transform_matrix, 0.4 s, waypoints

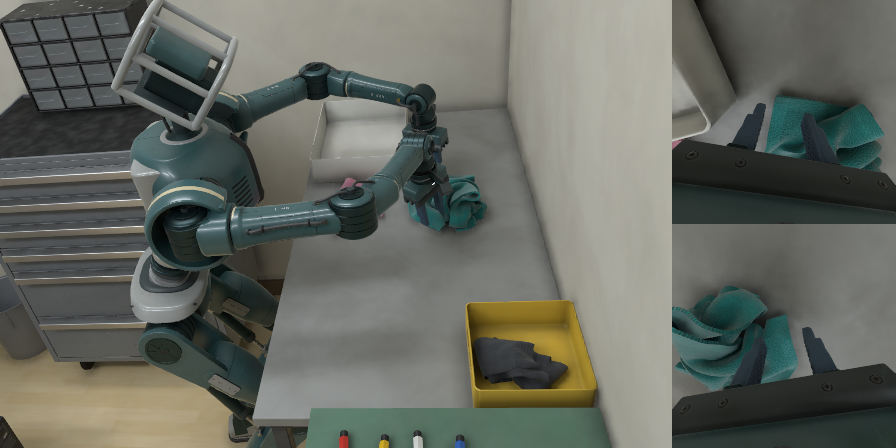R 553 34 852, 15 12 -98, -76 -62 -19, 46. L 584 252 851, 7 5 -100, 80 -60 2, 46. Base. Camera 345 -1232 1769, -2 81 -58, 99 -6 -12
right matrix: 0.628 -0.763 0.152 0.553 -0.778 -0.618 0.115 0.034 0.006 -0.190 -0.982 0.852; gripper: 0.046
left matrix: 0.600 0.797 0.068 0.584 0.796 -0.603 0.053 0.252 0.083 0.023 -0.996 0.851; gripper: 0.046
base: 0.000 0.000 0.000

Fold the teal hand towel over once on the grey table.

right matrix: 0.628 -0.763 0.151 0.558 -0.778 -0.618 0.116 0.034 0.005 -0.190 -0.982 0.829; gripper: 0.032
left matrix: 0.600 0.798 0.062 0.584 0.795 -0.603 0.059 0.252 0.085 0.014 -0.996 0.826; gripper: 0.042
